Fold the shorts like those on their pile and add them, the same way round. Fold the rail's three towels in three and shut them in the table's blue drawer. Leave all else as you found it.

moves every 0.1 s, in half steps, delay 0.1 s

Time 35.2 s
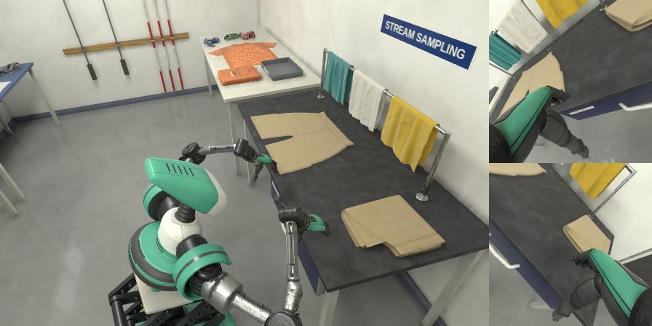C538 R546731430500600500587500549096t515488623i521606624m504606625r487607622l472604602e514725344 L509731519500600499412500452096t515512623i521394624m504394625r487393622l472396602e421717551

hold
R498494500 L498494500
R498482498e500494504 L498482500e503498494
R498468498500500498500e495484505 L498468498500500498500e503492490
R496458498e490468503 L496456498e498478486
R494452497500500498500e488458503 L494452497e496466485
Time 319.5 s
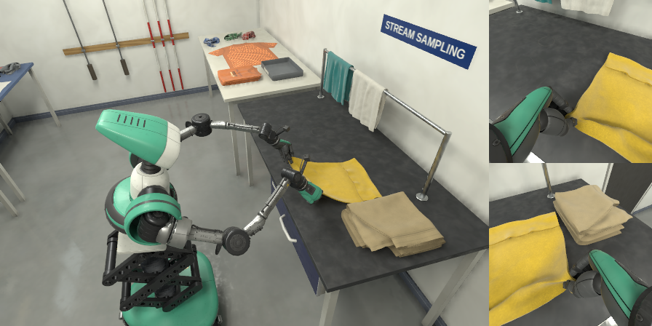C538 R558736491503581558583531453000t515539625i522550625m504548626r487547622l472549609e476721420 L543736549531581451451469418000t514460624i522449626m504453626r487453622l472451609e433690577

R463518491493500525500 L461520491493500525500
R463514491494500519500 L463514491494500519500
R463514489496498516500 L463512489496500516500
R465512490496500514500 L465512490496500514500
R467510490497500512500 L467510492497500512500
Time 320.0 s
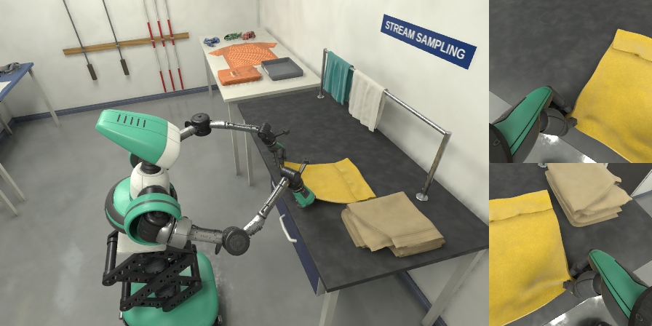C538 R548741488488583554576543451000t515539625i522550626m504548626r487547622l472549609e476721420 L533741547516583447458457420000t514460624i522449626m504453626r487453622l472451609e432690578

R471508492497500510500 L471508492497500512500
R472506495497500510500 L473506493497502510500
R476504495497500510500 L477504493499502508500
R480502496499498508500 L480504496499500508500
R488502497 L488502497
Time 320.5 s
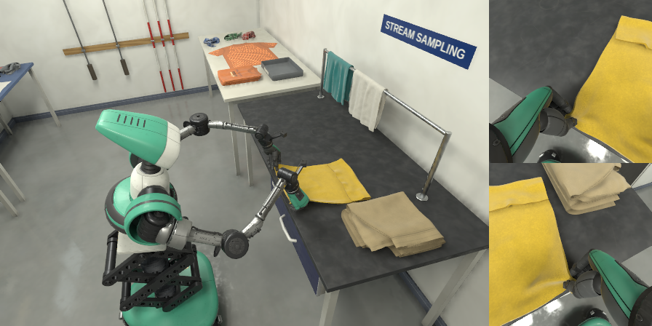C538 R541743487481583552572548450000t515539625i522550626m504548626r487547622l472549609e475724419 L526743545509583445461452421000t514460624i522449626m504453626r487453622l472451609e430691580

R494500497500500502500
hold
R500498500
hold
Lt506462478m501511493l500499500
Rt504531485i498485493m501495496r500505500l499505500 Lt505473486i498515493m500504496r500495500l499495501
Rt501506496i499503499m500509499r500511500l499511501 Lt502496496i499497498m500490499r500489500l498486501
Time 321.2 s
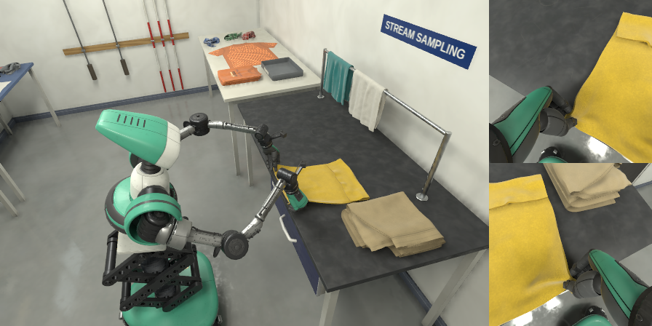C538 R540743486480583552571549450000t515539625i522550626m504548626r487547622l472549609e475724419 L525743545507583444462451422000t514460624i522449626m504453626r487453622l472451609e430691580

Rt500488499i500516500m500516500r499523502l499517501 Lt501513500i499485500m500481500r499477502l500481500
Rt500484500i501517500m500514500r500516500l501516500 Lt501517501i499486499m501484500r500484500
Rt500483501i501515499m500514500 Lt500518502i499485499m501486500l501493499
Rt500493501i500506500m500507500r501502499l501505499 Lt500507501i500494500m500495500r501498499l501496499
Rt500499500i500501500m500503500 Lt500501500i500498500
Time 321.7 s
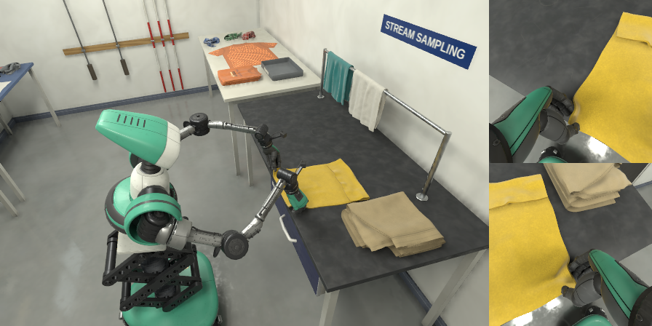C538 R540743486480583552571549450026t515526624i521568626m504565625r487568622l472569610e475724419 L525743545507583444462451422026t515474624i521433625m504433625r487432622l472432610e430691580

Ri500499500
Li500501500
Ri500499500
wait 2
L498498502
R500498498
hold
R500498498 L500498502
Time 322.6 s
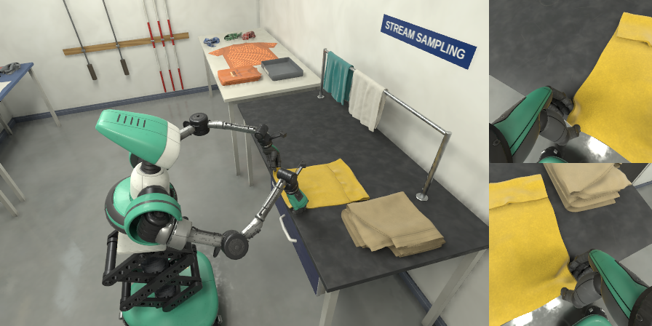C538 R540743486480583552571549450028t515525624i521568625m504568625r488569622l472571609e475724419 L524743545507583444462451422029t515475624i521431625m504431625r488431622l473429609e429691580

R500498498 Le500492500
R500498496 L500498504
R501496490 L497496508
R502496484 L494498513
R505496478 L489496521
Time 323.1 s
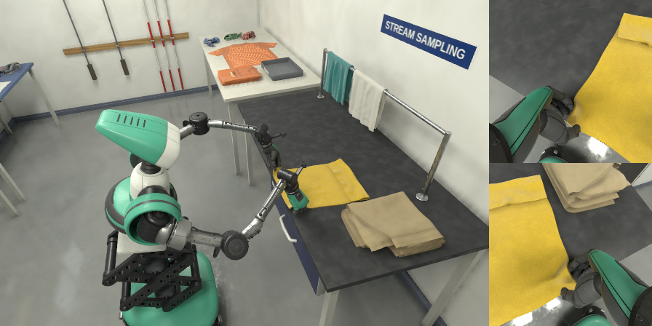C538 R540742485480583552571549450028t515525624i521568625m504568625r488569622l472571609e475724418 L524743546507583444462451422029t515475624i521431625m504431625r488431622l473429609e429690581

R505494472 L488494529
R504492468 L488492531
R502492470498498500500 L491492527500502500500
R497494477495494491500 L494490519504508498500
R490492485492492481500e492506467 L501484510509516495500
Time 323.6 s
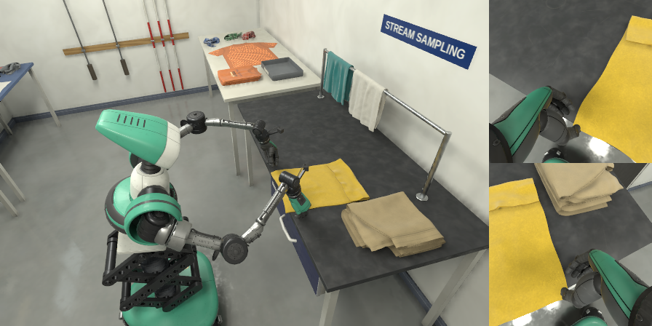C538 R541741478479583552572549450028t515525624i521568625m504568625r488569622l472571609e475724414 L522741553507583444462451422029t515475624i521431625m504431625r488431622l473429609e425690584

R477490487489488473500 L507476505513522494500
R465488486486486468500 L511468505515524494500
R454490484486486468500 L516462504515526494500
R449490486486486466500 L520460504515526492500
R449490486486484466500 L522458505515526492500
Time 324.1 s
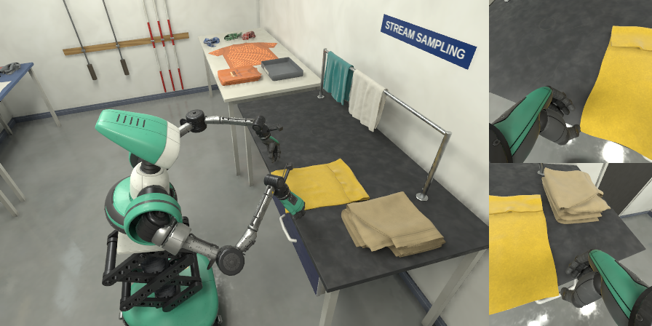C538 R535739474496591542585525454028t515525624i521568625m504568625r488569622l472571609e471728403 L524735555502588453445461426029t515475624i521431625m504431625r488431622l473429609e426687583

R449492488484484466500 L521460507515526492500
R453496488484484468500 L520464504515526492500
R457500493486484468500 L518470502515526492500
R460506495486486468500 L516472498515524494500e507482491
R462512495486486468500 L519476494515524494500
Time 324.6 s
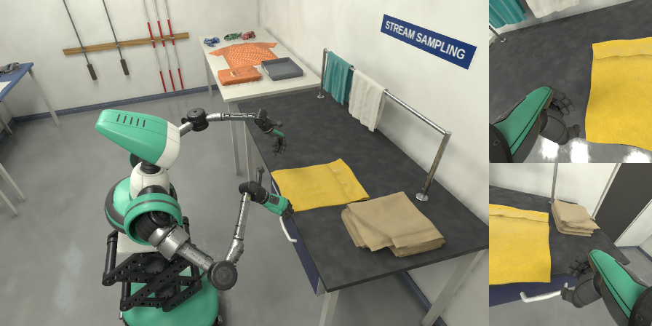C538 R524738470520593530594491466028t515525624i521568625m504568625r488569622l472571609e464730390 L529726557498594465426475437029t515475624i521431625m504431625r488431622l473429609e428684581

R464520498486486468500 L519476490515524492500
R464524500488486468500 L520480488515524494500
R466526502488486468500e478500467 L520480488515522494500
R469528502486486470500 L518482486513522494500
R475530503486486470500 L516484486513524494500
